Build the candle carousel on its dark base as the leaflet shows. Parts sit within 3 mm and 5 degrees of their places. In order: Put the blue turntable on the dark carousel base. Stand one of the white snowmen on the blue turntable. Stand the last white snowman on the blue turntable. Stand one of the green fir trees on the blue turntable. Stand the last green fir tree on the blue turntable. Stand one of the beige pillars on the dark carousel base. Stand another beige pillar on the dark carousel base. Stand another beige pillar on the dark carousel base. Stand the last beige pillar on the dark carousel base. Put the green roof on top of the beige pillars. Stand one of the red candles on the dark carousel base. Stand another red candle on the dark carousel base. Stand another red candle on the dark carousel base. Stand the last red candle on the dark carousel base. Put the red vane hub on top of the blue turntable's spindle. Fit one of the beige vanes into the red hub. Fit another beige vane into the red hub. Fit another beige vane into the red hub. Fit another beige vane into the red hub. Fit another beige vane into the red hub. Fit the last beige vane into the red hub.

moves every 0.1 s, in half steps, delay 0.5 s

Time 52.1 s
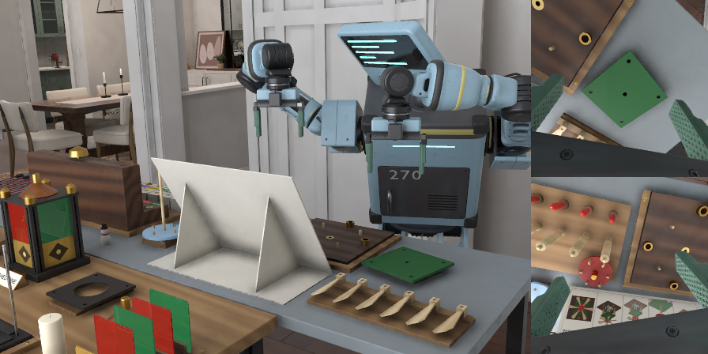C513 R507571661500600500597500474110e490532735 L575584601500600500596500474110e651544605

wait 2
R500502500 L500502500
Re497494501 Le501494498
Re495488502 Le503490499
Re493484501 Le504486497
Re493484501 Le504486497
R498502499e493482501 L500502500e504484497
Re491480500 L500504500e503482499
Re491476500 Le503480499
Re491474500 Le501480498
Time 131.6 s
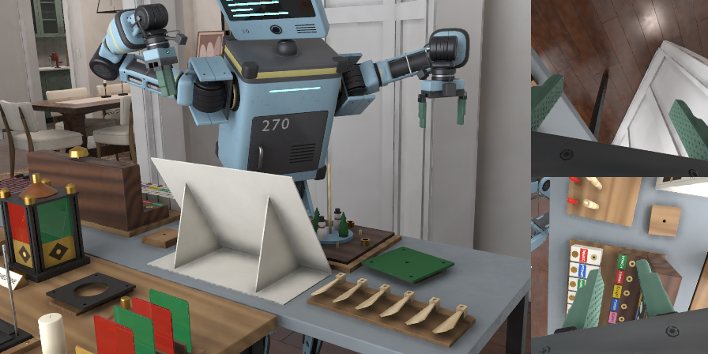C513 R429541675521598494471500404036e375518736 L624569679500600500597500525110e650521751

R539574412490424533500
R551576416490420538500
R557580426489418535500
R560582434490416533500
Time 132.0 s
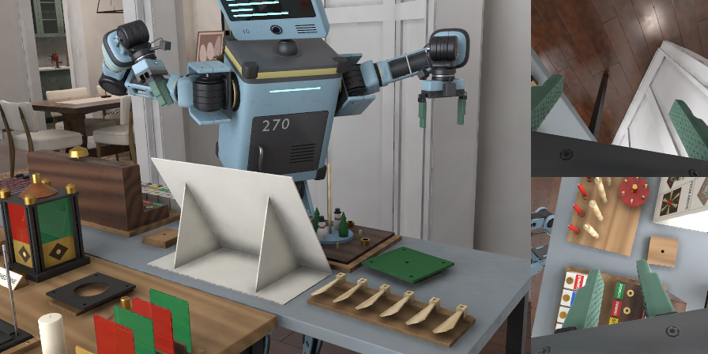C513 R428549674543589483479492403036e376531747 L624569679500600500597500525110e650521751

R562578443491420531500
R561570454491426527500
R549554469491440522500
R534538481494458517500e538532432
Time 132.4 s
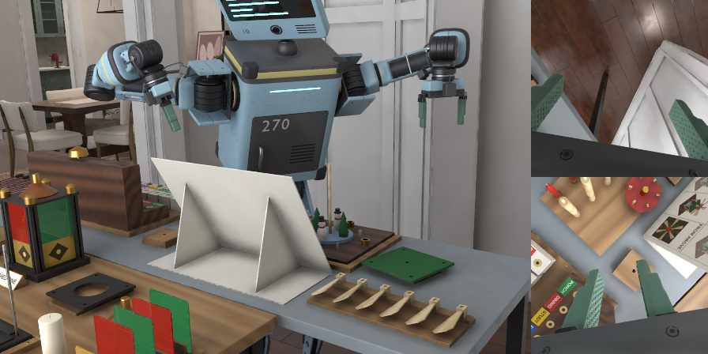C513 R439568654526597498545487412036e371534707 L624569679500600500597500525110e650521751

R521520490497476510500
R509506496498490504500
hold
hold
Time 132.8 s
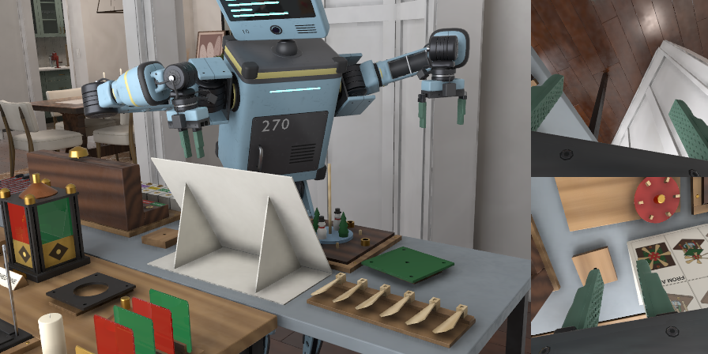C513 R450582645507600502584495446036e378542682 L624569678500600500597500525110e650521751

hold
B501502498
B502505493
B503508489
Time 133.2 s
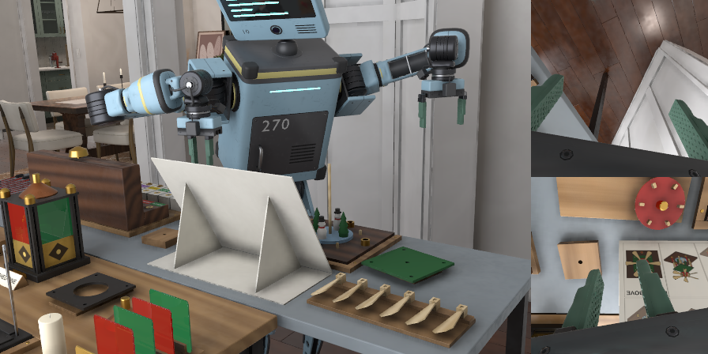C513 R454585643501600500592499460036e384547672 L624569679500600500597500525110e650521751

R502500501 B504511485
B506514480
B508517476
B509520472
B509522469
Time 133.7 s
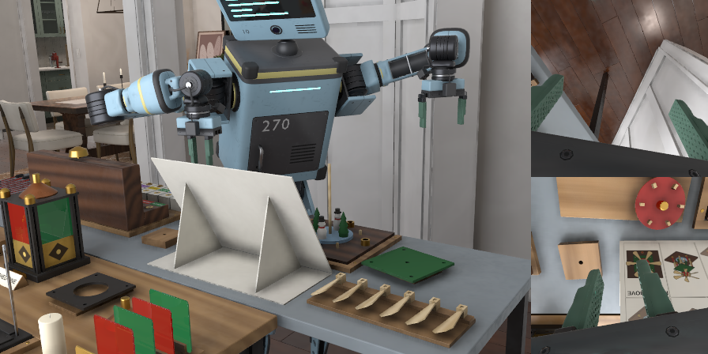C513 R454585643501600500591499459036e385547674 L624569677500600500597500524110e652521748

B510525465
B512527462
B513529459
B514531456
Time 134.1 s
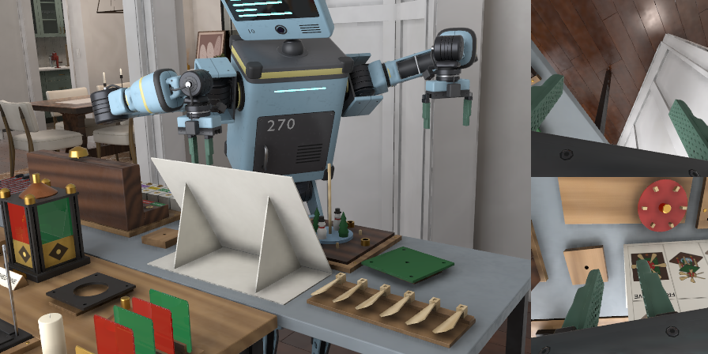C513 R454585646501600500589499454036e386547680 L626569671500600500598500519110e657521741

B515533454
B515534452
B516536450
B517537448
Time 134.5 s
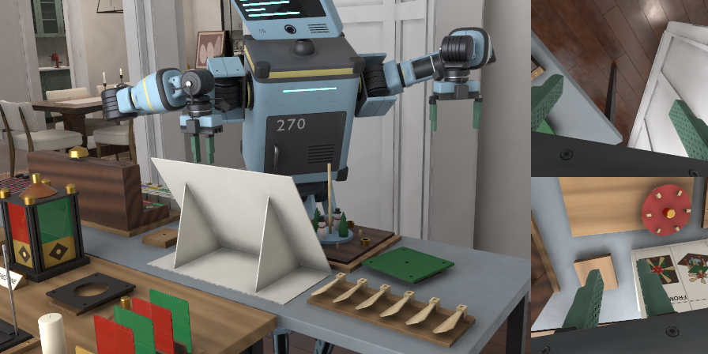C513 R454585652501600500583499445036e391547693 L628569658500600500600500509110e666521725

B517537447
B517538446
B518538445
B518538445
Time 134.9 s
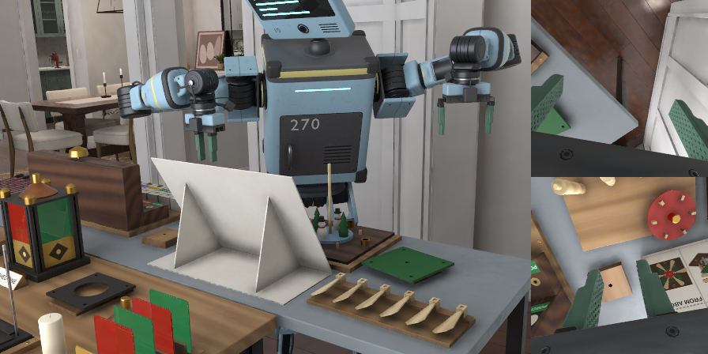C513 R456585659501600500575499434036e399547708 L629569641500600500600500495110e676521701

B517538446
B517538446
B517538447
B516537449
